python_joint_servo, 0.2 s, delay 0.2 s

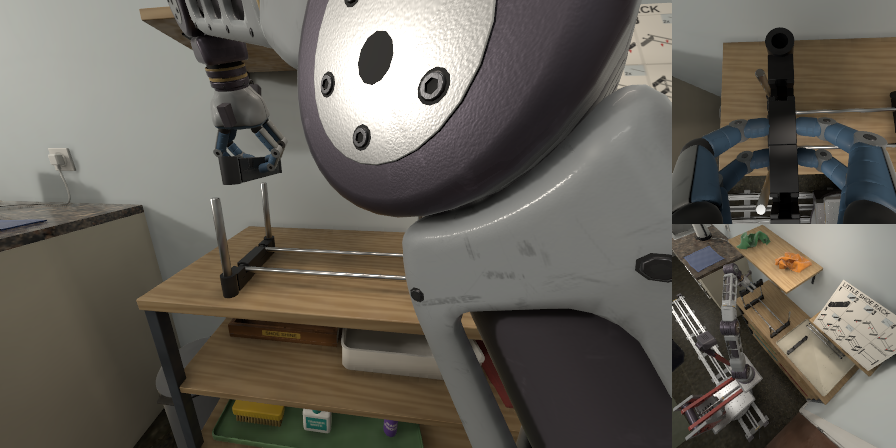R joints -48 26 45 -19 92 135, 787 419 237, 44 0 -90, 0 -100 0, 21, tips 18 -19 129, 18 18 130, -18 18 130, -18 -19 129. Torso joints 95. Base. Head 7 18. Camera 327 201 271, 94 11 -31, 12 -99 0
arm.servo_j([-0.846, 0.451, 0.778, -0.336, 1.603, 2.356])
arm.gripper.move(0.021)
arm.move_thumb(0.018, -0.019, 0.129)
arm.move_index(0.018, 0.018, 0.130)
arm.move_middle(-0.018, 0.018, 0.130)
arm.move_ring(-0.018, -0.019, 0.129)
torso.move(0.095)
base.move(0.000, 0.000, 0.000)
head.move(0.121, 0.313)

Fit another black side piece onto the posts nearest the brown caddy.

arm.servo_j([-0.862, 0.481, 0.739, -0.340, 1.615, 2.367])
arm.gripper.move(0.006)
arm.move_thumb(0.018, -0.013, 0.127)
arm.move_index(0.018, 0.006, 0.124)
arm.move_middle(-0.018, 0.007, 0.124)
arm.move_ring(-0.018, -0.007, 0.124)
head.move(0.118, 0.313)
